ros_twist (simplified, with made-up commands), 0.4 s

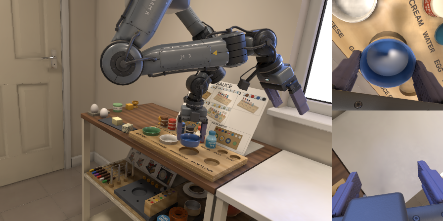R 372 -263 295, 61 -4 -79, 5 -99 9, 94. L 180 2 85, 0 0 -100, 99 -15 0, 81. Base. Camera -137 -888 453, 22 94 -27, 98 -20 9

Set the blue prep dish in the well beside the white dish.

right_twist: {linear: {x: 0.000, y: 0.000, z: 0.000}, angular: {x: 0.00, y: 0.00, z: 0.00}}
right_gripper: {position: 0.094}
left_twist: {linear: {x: -0.001, y: -0.005, z: -0.046}, angular: {x: 0.00, y: 0.00, z: 0.00}}
left_gripper: {position: 0.073}
cmd_vel: {linear: {x: 0.000, y: 0.000}, angular: {z: 0.000}}
